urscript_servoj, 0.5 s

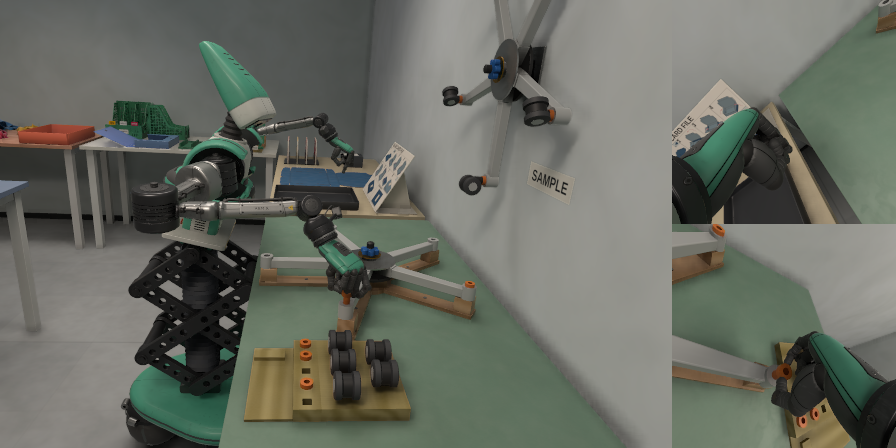R joints 108 113 -96 122 59 -65 49, 406 -531 99, -1 -4 -100, 83 -56 1, 11, tips 18 29 106, 18 64 108, 6 45 62, -10 42 56, -22 41 51. L joints 88 95 -59 116 89 -68 17, 481 399 206, 0 -1 -100, -99 10 0, 0, tips 21 -44 80, 18 -48 125, 6 -44 74, -10 -40 66, -22 -39 60. Torso joints 172. Base. Camera 277 -1485 590, 9 95 -31, 100 -8 6
servoj([1.8827, 1.9739, -1.6678, 2.1358, 1.0255, -1.1422, 0.8515]) # right
rq_move(227) # right
set_thumb([0.018, 0.029, 0.106]) # right
set_index([0.018, 0.064, 0.108]) # right
set_middle([0.006, 0.045, 0.062]) # right
set_ring([-0.010, 0.042, 0.056]) # right
set_little([-0.022, 0.041, 0.051]) # right
servoj([1.5377, 1.6662, -1.0358, 2.0188, 1.5449, -1.1935, 0.2909]) # left
rq_move(255) # left
set_thumb([0.021, -0.044, 0.080]) # left
set_index([0.018, -0.048, 0.125]) # left
set_middle([0.006, -0.044, 0.074]) # left
set_ring([-0.010, -0.040, 0.066]) # left
set_little([-0.022, -0.039, 0.060]) # left
set_torso([0.172])
set_base([0.000, 0.000, 0.0000])

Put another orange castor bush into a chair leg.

servoj([1.8831, 1.9728, -1.6641, 2.1349, 1.0303, -1.1466, 0.8483]) # right
rq_move(221) # right
set_thumb([0.018, 0.027, 0.107]) # right
set_index([0.018, 0.065, 0.108]) # right
set_middle([0.006, 0.045, 0.063]) # right
set_ring([-0.010, 0.041, 0.056]) # right
set_little([-0.021, 0.041, 0.051]) # right
set_thumb([0.021, -0.045, 0.080]) # left
set_middle([0.007, -0.044, 0.074]) # left
set_ring([-0.010, -0.040, 0.067]) # left
set_little([-0.022, -0.038, 0.060]) # left
set_base([0.000, 0.000, 0.0002])
